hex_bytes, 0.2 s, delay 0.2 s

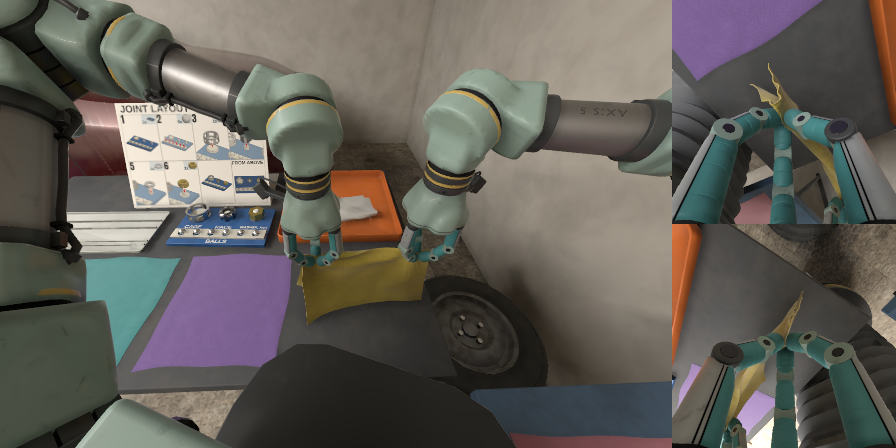R 147 335 295, 0 100 5, 3 5 -100, 4, tips 0 -9 147, 8 6 147, -8 6 147. L -37 337 288, 0 100 4, -4 -4 100, 5, tips 0 9 147, 8 -7 147, -9 -7 147. Base. Head 18 42. Camera 483, 0 67 74, 100 0 0

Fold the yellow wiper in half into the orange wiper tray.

7CD6BE78C8DB7F9801FFF80080080080080080080080080083194678C737804802FFF800800800800800800800800800800800800800800
